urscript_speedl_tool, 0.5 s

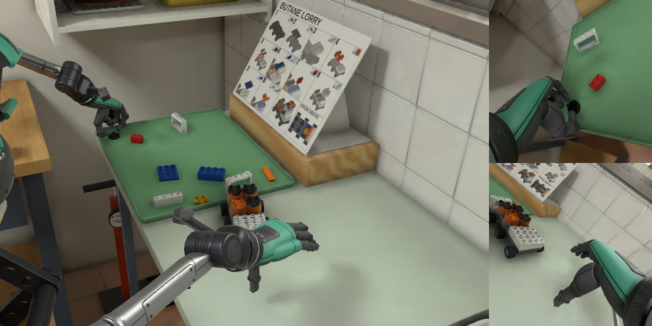R 63 610 726, 21 92 32, 68 -38 63, 96, tips 15 -12 123, 21 106 124, 4 106 125, -13 107 122, -28 104 102. L -357 660 1321, 0 100 1, -56 1 -83, 13, tips 17 -27 106, 17 -67 108, 7 -43 74, -10 -40 66, -21 -39 60. Base. Camera 674, 1 49 87, 100 -1 0

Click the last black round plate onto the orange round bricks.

speedl(in_tool([0.000, 0.000, 0.000, 0.00, 0.00, 0.00]), a=5) # right
rq_move(0) # right
set_thumb([0.000, 0.000, 0.000]) # right
set_index([0.000, 0.000, 0.000]) # right
set_middle([0.000, 0.000, 0.000]) # right
set_ring([0.000, 0.000, 0.000]) # right
set_little([0.000, 0.000, 0.000]) # right
speedl(in_tool([0.002, -0.003, 0.012, 0.00, 0.00, -0.02]), a=5) # left
rq_move(231) # left
set_thumb([0.001, -0.007, 0.000]) # left
set_index([0.002, 0.008, 0.000]) # left
set_middle([0.000, 0.000, 0.000]) # left
set_ring([0.000, 0.000, 0.000]) # left
set_little([0.000, 0.000, 0.000]) # left
set_base([0.000, 0.000, 0.000])
